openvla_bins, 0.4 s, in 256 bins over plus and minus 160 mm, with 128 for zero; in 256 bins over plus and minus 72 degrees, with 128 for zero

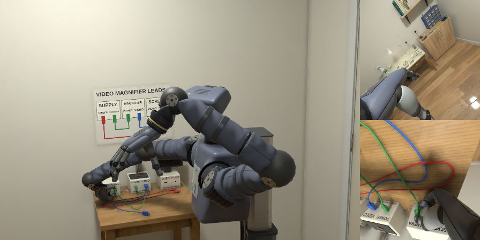R -340 365 2317, 45 -13 89, -7 98 18, 2, tips 13 34 124, 16 58 125, 6 45 63, -10 43 56, -22 42 51. L -114 144 1194, 3 98 21, 99 -6 11, 96, tips 15 12 123, 21 -106 124, 4 -106 125, -13 -107 122, -28 -104 102. Base. Camera 880, -3 -98 -21

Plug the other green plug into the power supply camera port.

128 128 128 128 128 128 32 129 123 128 127 134 128 128 128 131 128 127 131 128 126 130 128 128 128 128 128 128 255 128 128 128 128 128 128 128 128 128 128 128 128 128 128 128 128 128 128
